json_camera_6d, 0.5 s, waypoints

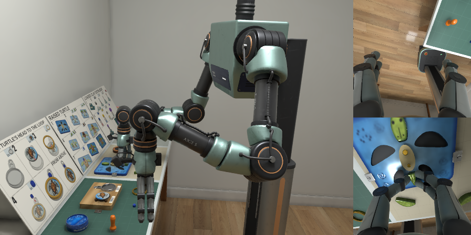R -247 212 1457, -4 97 26, 25 -24 94, 8, tips 0 -12 145, 12 14 147, -12 13 146. L -85 221 823, -3 97 26, -14 -26 95, 126, tips 0 75 145, 12 -74 147, -12 -74 147. Base. Camera 615, 4 -97 -26
{"right": {"position": [-0.247, 0.212, 1.457], "rotation": [-0.968, -0.099, 0.230, 0.247, -0.243, 0.938], "gripper": 0.008, "thumb": [0.000, -0.012, 0.145], "index": [0.012, 0.014, 0.147], "middle": [-0.012, 0.013, 0.146]}, "left": {"position": [-0.085, 0.221, 0.823], "rotation": [-0.989, 0.004, -0.147, -0.143, -0.261, 0.955], "gripper": 0.126, "thumb": [0.000, 0.075, 0.145], "index": [0.012, -0.074, 0.147], "middle": [-0.012, -0.074, 0.147]}, "base": [0.000, 0.000, 0.000]}

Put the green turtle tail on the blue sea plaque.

{"right": {"position": [-0.247, 0.213, 1.458], "rotation": [-0.968, -0.099, 0.230, 0.247, -0.242, 0.938], "gripper": 0.014, "thumb": [0.000, -0.016, 0.145], "index": [0.012, 0.017, 0.147], "middle": [-0.012, 0.016, 0.146]}, "left": {"position": [-0.086, 0.221, 0.823], "rotation": [-0.989, 0.004, -0.147, -0.143, -0.259, 0.955], "gripper": 0.126, "thumb": [0.000, 0.075, 0.145], "index": [0.012, -0.074, 0.147], "middle": [-0.012, -0.074, 0.147]}, "base": [0.000, 0.000, 0.000]}
